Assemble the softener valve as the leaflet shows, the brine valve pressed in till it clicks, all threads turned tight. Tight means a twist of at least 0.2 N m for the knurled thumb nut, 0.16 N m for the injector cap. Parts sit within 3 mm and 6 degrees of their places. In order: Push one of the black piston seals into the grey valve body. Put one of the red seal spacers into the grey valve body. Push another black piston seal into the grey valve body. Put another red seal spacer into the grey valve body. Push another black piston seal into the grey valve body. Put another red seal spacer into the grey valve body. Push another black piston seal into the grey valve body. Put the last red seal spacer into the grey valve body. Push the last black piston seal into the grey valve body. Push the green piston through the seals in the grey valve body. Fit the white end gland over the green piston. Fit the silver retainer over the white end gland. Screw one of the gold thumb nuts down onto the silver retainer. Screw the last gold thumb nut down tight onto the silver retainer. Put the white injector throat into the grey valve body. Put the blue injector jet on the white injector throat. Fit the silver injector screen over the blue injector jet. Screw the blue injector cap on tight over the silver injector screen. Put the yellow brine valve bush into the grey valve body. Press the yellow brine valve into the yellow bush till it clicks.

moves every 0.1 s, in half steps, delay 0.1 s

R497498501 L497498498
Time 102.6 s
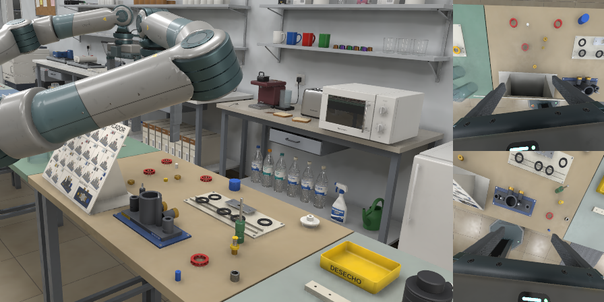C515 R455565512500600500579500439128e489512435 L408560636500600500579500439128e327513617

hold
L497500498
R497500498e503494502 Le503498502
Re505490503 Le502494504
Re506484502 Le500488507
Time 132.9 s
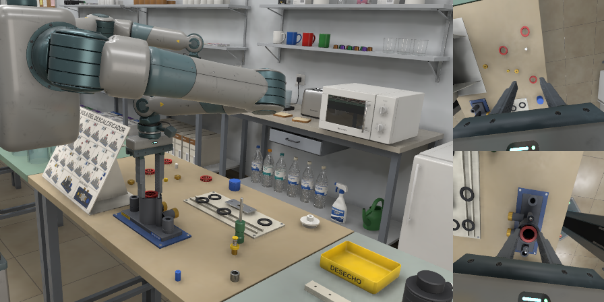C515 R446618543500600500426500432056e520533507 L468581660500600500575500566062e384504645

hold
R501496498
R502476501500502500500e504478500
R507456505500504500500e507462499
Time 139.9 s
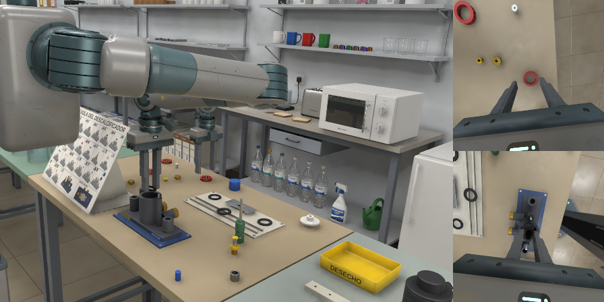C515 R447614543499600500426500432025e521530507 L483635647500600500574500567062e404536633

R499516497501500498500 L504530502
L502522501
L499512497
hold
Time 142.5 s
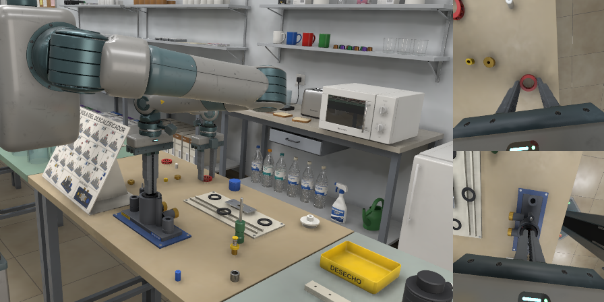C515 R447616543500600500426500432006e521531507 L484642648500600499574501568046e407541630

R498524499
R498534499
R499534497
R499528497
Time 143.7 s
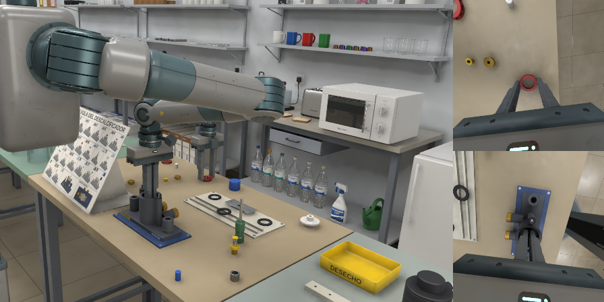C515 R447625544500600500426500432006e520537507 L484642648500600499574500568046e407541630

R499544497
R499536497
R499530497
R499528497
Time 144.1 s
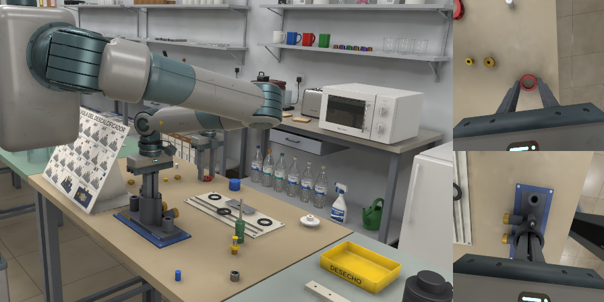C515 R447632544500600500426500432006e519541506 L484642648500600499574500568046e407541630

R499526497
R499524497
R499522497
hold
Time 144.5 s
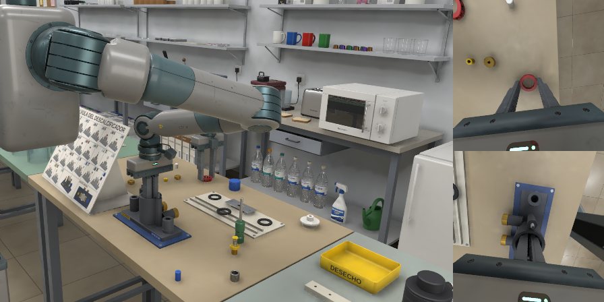C515 R447633543500600500426500432006e519543506 L484642648500600499574501568046e407541630

hold
R499498497
R499472497
R499438497
R498408499e514430508
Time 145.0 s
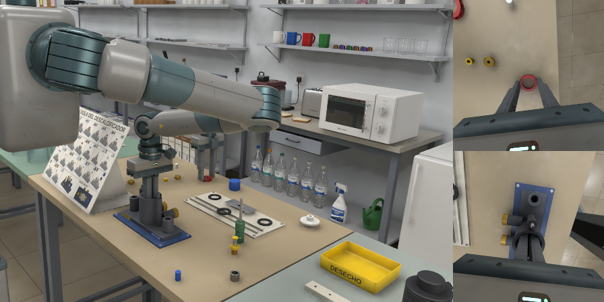C515 R447633543500600500426500432006e519543506 L484642648500600499574500568046e407541630

R499396497
R505396498 L495494496
R526410500 L496474494
R551428503 L495448487
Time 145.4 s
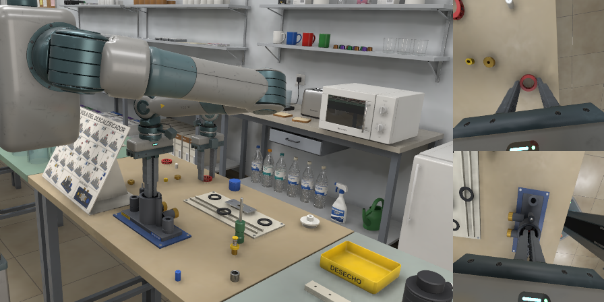C515 R447617543500600500426500432006e521531507 L484642648500600499574501568046e407541630

R588456503 L487428464
R614478503 L476424435
R633498505 L464428406
R638506507500500500540e534482401 L460434387
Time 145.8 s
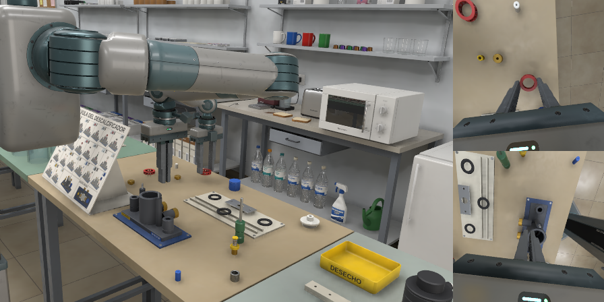C515 R459607544500600500426500432006e527522497 L482633643500600500574500568046e403534635

R639514506500500500540e525488411 L455440378
R638516507501500498540e521488420 L453446373499500502500
R637522507501500498514 L453448373
R638526507 L452452370e498466504
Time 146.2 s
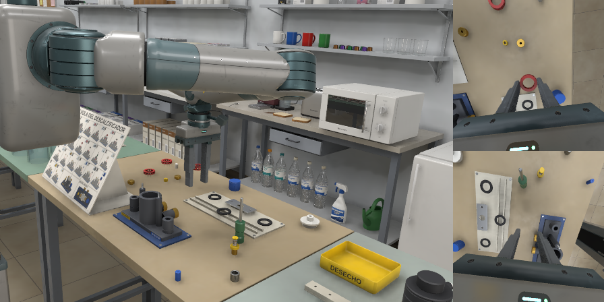C515 R483609546499600500426499432054e532519480 L476622624500600500574499568046e397524639

R636528509 L452454370e511468496
R634532508 L452456368e519470491
R632536507 L453460366e525478487
R626540506 L452464368e533480484
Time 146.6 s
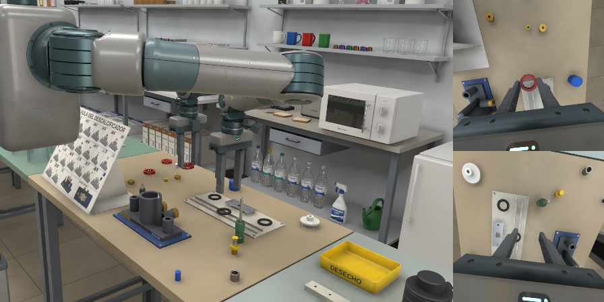C515 R507614547499600500426499432058e534520471 L468614602500600501574499568046e397518640

R605534504 L450466368
R576526505 L450468368
R542514503 L451472366
R517506501 L451476366
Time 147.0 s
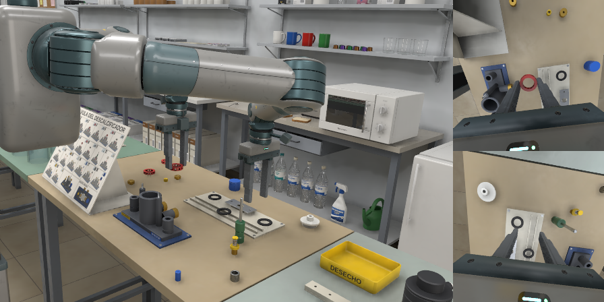C515 R526620548499600500426499432058e534523469 L460608580500600501574499568046e403515637

R502500501 L449480365
L450484368e571502448
L456496381e569510445
L462510401e559518449
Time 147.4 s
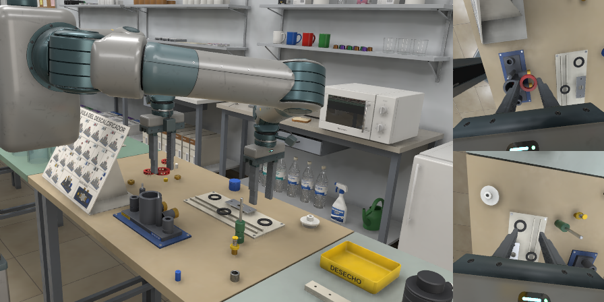C515 R529621548500600500426500432058e534524469 L452605557500600501574500568046e414515629

L472530433
L482540462
L491534485
hold
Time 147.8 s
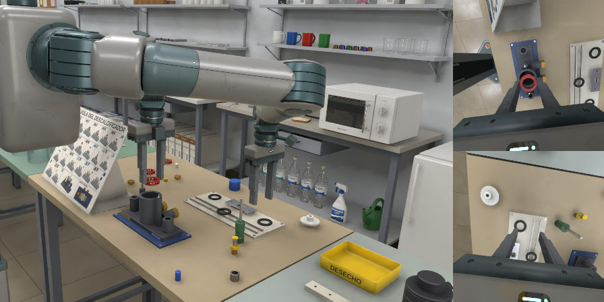C515 R529621548500600500426500432058e534524469 L447608543499600500574500568046e423519621

hold
L496500500
hold
hold
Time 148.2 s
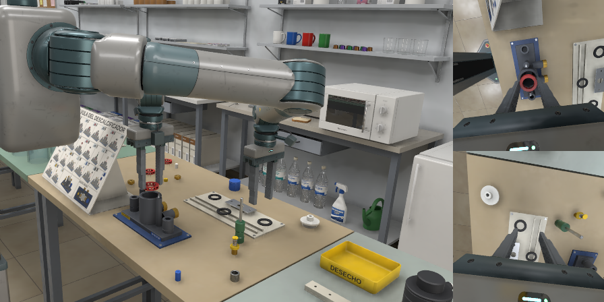C515 R529621549500600500426500432058e534524469 L447611543500600500574500568046e423521620

hold
R495498502
L497498503
R495496502
hold
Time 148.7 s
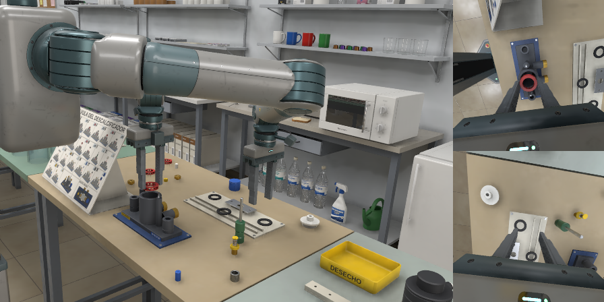C515 R528621549500600500426500432058e534524469 L447611543500600500574500568046e423521620

L496500500
hold
hold
L496516500
L496530500
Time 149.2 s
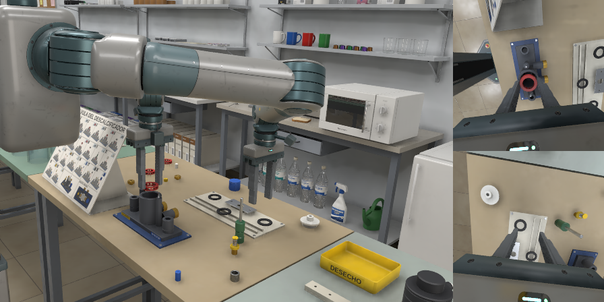C515 R528621549500600500426500432058e534524469 L447611543500600500574500568046e423521621

L496540500
L497534501
L497522501
hold
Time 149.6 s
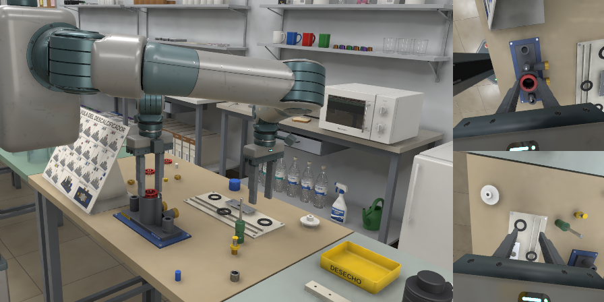C515 R528621549500600500426500432058e534524469 L447617543499600500574500568046e422525620

hold
hold
L496500500500500500510
L496500500500500500508
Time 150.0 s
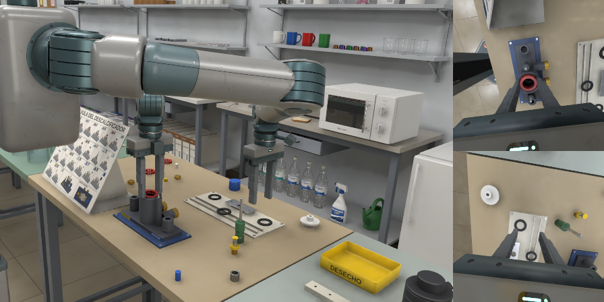C515 R528621549500600500426500432058e534524469 L447618543500600500574500568046e422526620

hold
hold
L498486504
L498464506
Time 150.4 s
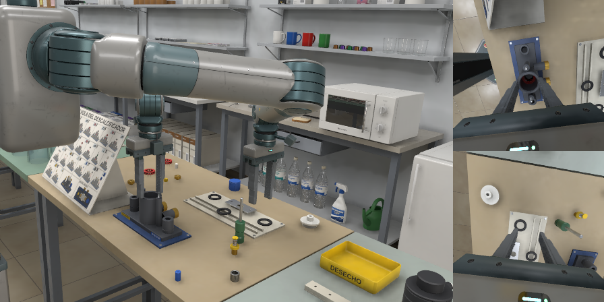C515 R528621549500600500426500432058e534524469 L446618543500600500574500568054e422526620

L499444523e481452524
L499436552e460440542
R489498504500510500500 L498442584500500500508e434442563
R478498515500524500500e498506510 L497450612e410448572
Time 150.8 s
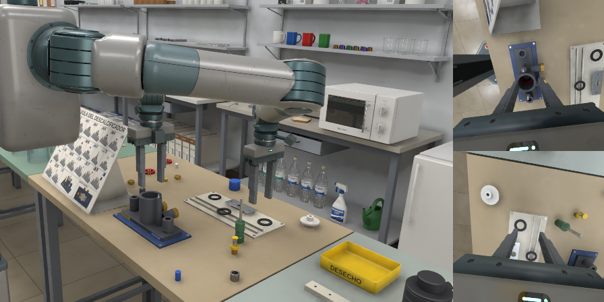C515 R528621549500600500426500432058e534524469 L447610548500600500574500568056e420520623

R462496527498546499500e494506534 L495458627e396454575
R444496539498568499500e492508549 L494462635e390460572
R432498547498584499500e488512558 L490468635e387468565
R426502551500592500500e486516562 L487474636e388474558
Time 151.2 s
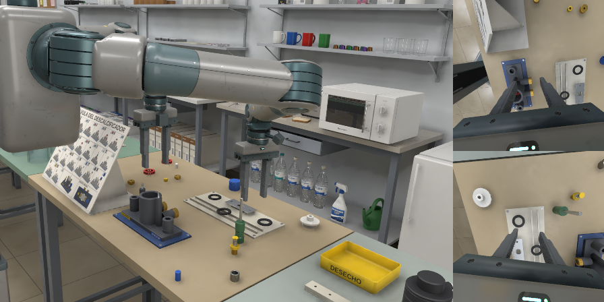C515 R522621553500600499410500456058e533524473 L447602570500600500574500568062e404512636

R426508551501596498500 L483484636e392484549
R426514551501598498500 L480494637e395492542
R429524548500592500500 L478508636
R438536543500580500500 L475522633
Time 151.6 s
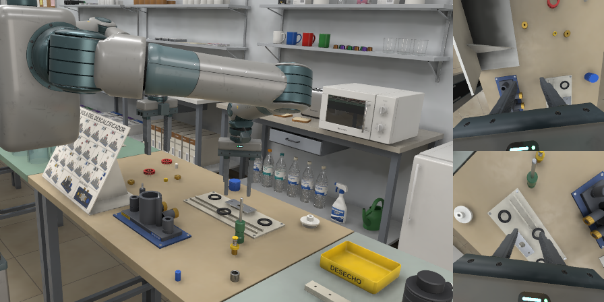C515 R510623562500600499401500511058e531527483 L444600593500600500574501568062e384508645

R453544532502560501500 L472536630
R471550518502536501500 L469546626
R488540508503518499500 L468552624e430526516
R496524500 L467552623
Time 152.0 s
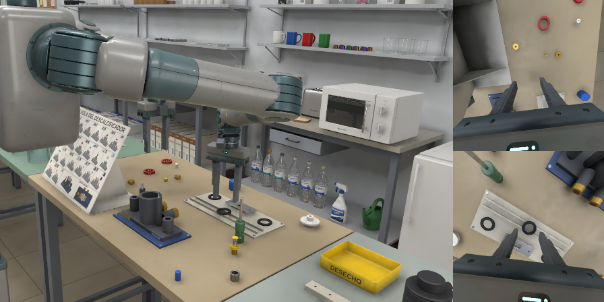C515 R502631568500600500410500543058e528534491 L440607616500600499574501568062e368511650

L463552621
R500502496500500500500 L459554620
L455552620
R499498497 L455550620
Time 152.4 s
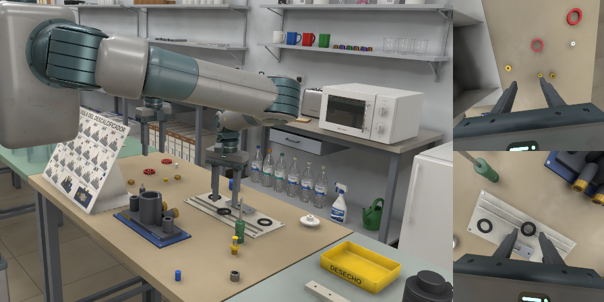C515 R502633568500600500410500544058e527535492 L433616637500600499574501568062e357516652

L454554611
L457558599
L466562574e494528499
L478562547
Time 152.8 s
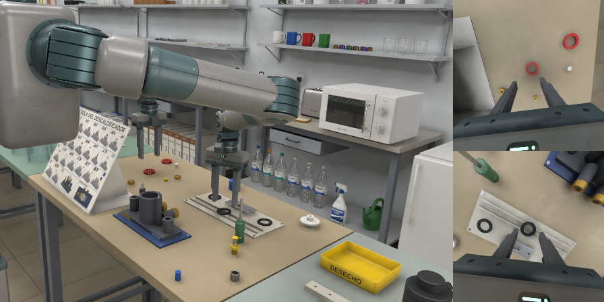C515 R502633568500600500410500544058e527535492 L426626656500600499574501568062e349521652

L490548522
L498526506
hold
hold
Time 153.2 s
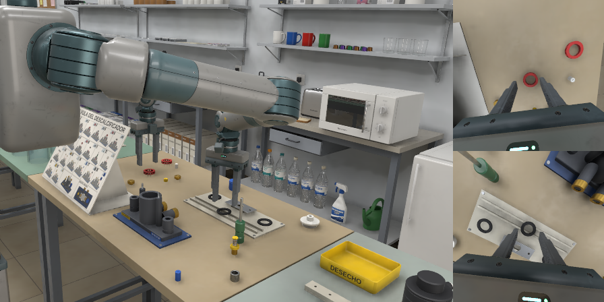C515 R502633568500600500410500544058e527536492 L424634661500600500574500568062e349525652

R499498497
hold
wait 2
R502498494 L502496494
hold
